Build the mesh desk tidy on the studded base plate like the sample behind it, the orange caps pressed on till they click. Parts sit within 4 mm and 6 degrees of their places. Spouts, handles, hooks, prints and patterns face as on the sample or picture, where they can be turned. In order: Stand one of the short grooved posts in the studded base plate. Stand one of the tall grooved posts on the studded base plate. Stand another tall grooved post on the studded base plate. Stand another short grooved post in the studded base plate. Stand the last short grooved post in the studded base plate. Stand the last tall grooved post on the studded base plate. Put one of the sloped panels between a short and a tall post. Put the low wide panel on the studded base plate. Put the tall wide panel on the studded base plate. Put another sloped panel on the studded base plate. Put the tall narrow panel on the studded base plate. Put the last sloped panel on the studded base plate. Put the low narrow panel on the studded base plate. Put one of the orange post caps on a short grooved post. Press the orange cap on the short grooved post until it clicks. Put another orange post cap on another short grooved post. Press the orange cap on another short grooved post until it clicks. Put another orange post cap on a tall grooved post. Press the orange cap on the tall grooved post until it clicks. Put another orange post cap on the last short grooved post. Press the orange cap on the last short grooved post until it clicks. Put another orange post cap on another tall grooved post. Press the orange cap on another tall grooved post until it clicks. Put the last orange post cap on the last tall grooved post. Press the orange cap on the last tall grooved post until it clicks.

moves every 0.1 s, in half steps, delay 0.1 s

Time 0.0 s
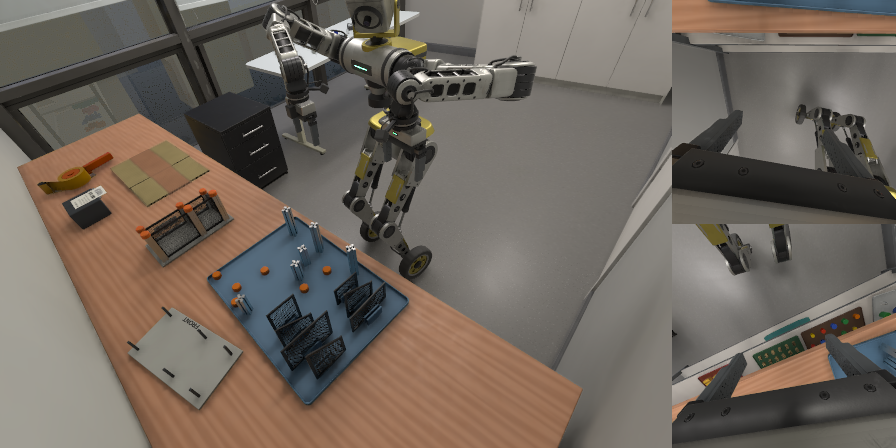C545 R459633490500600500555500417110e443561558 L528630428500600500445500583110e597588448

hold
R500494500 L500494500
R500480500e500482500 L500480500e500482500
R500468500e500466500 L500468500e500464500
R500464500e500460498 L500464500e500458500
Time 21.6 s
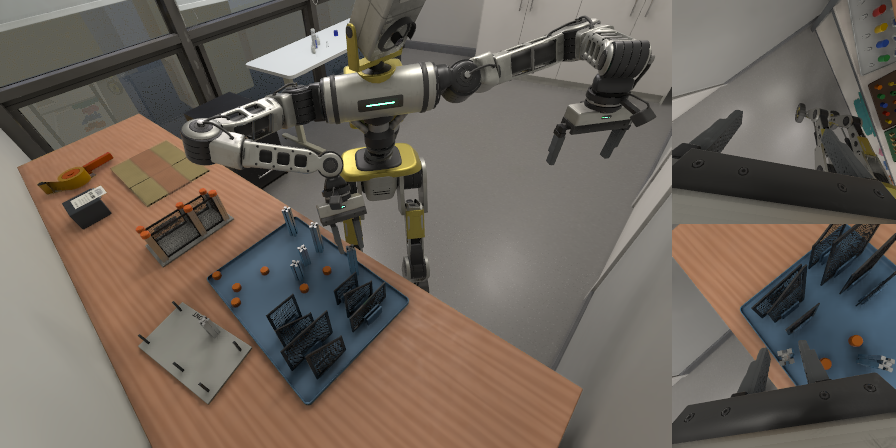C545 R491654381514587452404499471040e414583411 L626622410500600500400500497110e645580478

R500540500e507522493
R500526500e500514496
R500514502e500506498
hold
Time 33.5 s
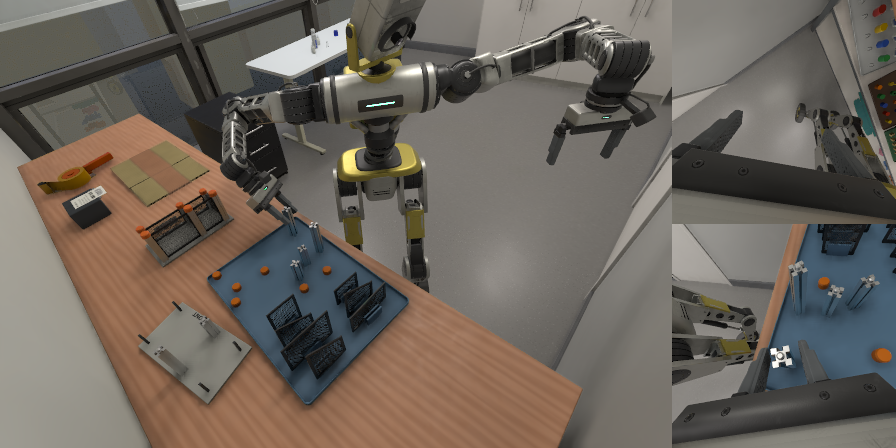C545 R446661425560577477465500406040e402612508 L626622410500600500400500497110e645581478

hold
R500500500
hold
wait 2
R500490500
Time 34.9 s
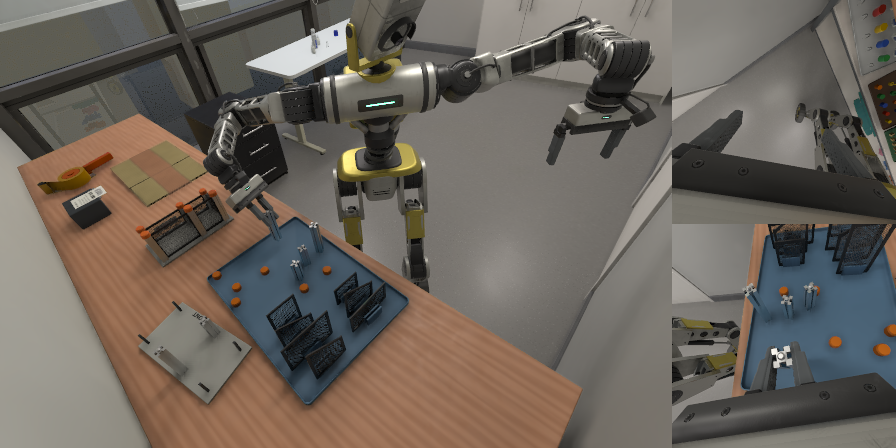C545 R433653412553577464444500417020e399612504 L626622410500600500400500497110e645580478

R436486432500538502500e483498468
R434486432500538502500e483496468
R434488434500538500500
R434490434498538500500
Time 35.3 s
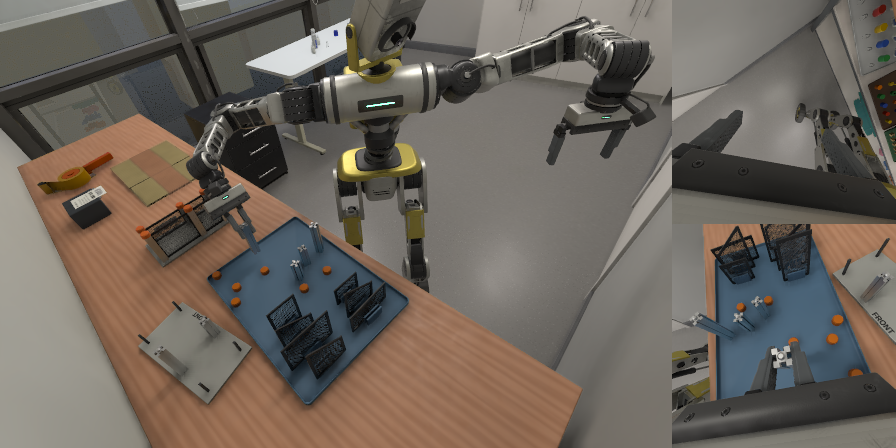C545 R419650397541577451423501436020e395611496 L626622410500600500400500497110e645581478

R436490434500536502500
R434490434500536502500
R434490434500538500500
R433492436498538500500e486482451
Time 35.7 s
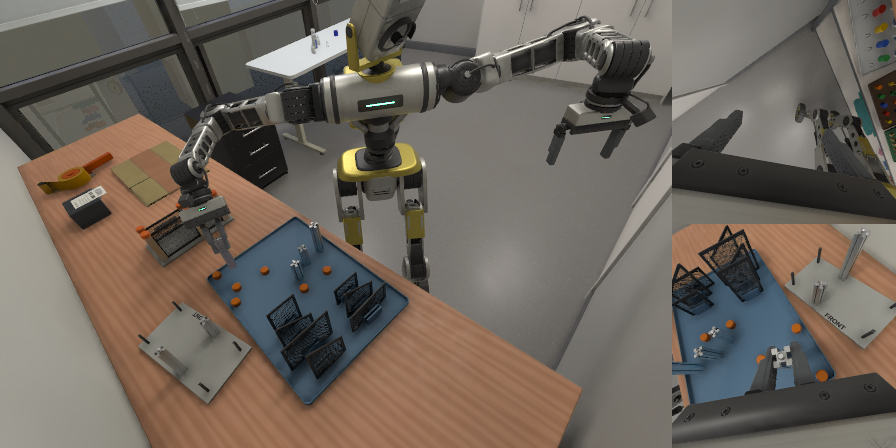C545 R405648383526577442409500459020e391606487 L626622410500600500400500497110e645580478

R433492436498538502500e488484449
R433492436500538502500e489478443
R433492436500536500500
R433494438500536500500
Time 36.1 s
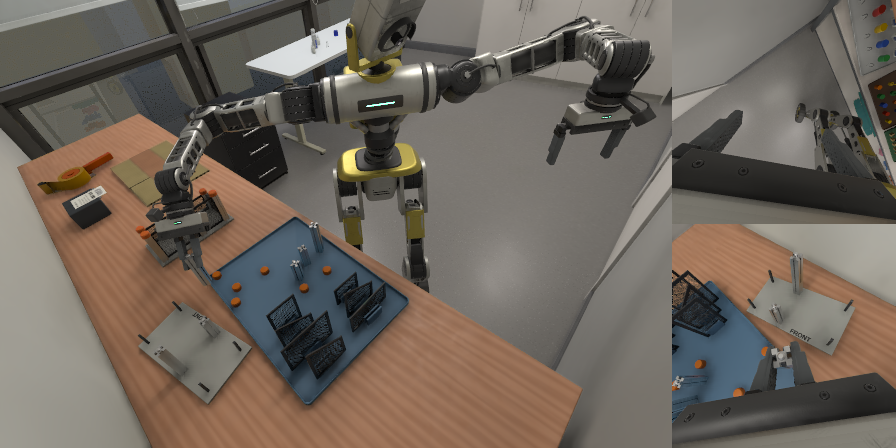C545 R391646369509577437401500486020e388602476 L626622410500600500400500497110e645581478

R433494438500538502500
R433494438500538502500
R433496438500538500500
R433498440500538500500
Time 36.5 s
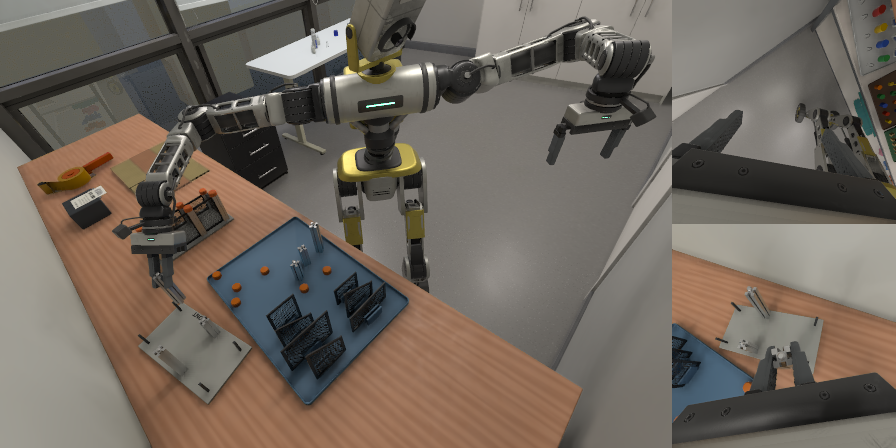C545 R376645356491577437401500514020e387596462 L626622410500600500400500497110e645581478

R435500442500536502500e519468421
R440502447500534502500
R446500453500530502500
R459508466500522500500
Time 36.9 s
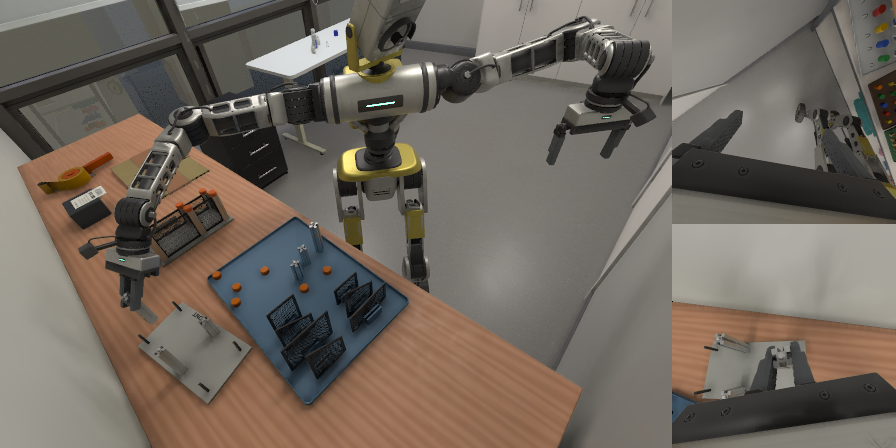C545 R362644343475577441408500539020e390589445 L626622410500600500400500497110e645581478

R470510475500516500500
R481508484500510500500
R491506491500506500500
R496504500
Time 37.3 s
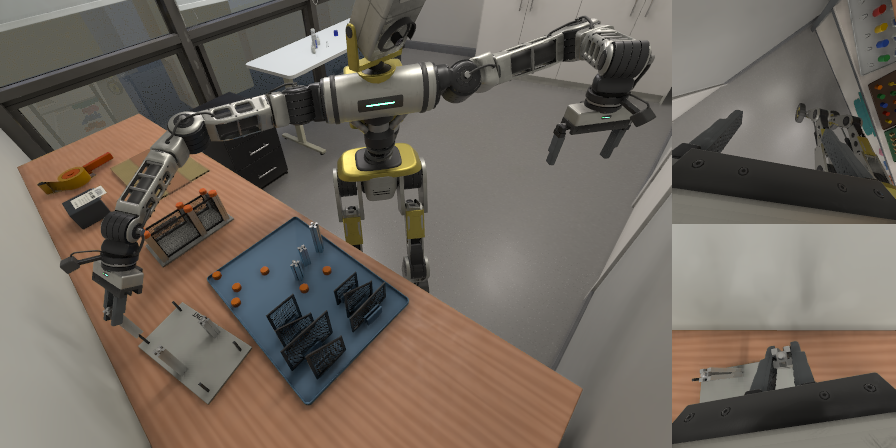C545 R356646337467577445414500551020e395589435 L626622410500600500400500497110e645581478

hold
hold
R500500500
hold
hold
